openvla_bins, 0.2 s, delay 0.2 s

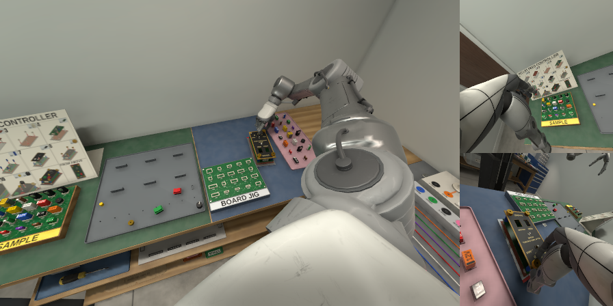R 178 -114 883, -1 66 75, -73 51 -45, 14, tips 16 29 122, 18 72 123, 7 47 80, -11 43 71. L -600 69 241, 0 66 75, 63 58 -51, 104, tips 9 10 133, 25 -112 135, 6 -113 135, -11 -113 131. Base. Head -39 48. Camera 645, 0 -66 -75

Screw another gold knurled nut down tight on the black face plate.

127 128 128 127 124 124 34 128 128 128 128 128 128 128 128 128 128 128 128 128 128 128 128 128 128 255 128 128 128 128 128 128 128 128 128 128 128 128 128 128 128 128 128
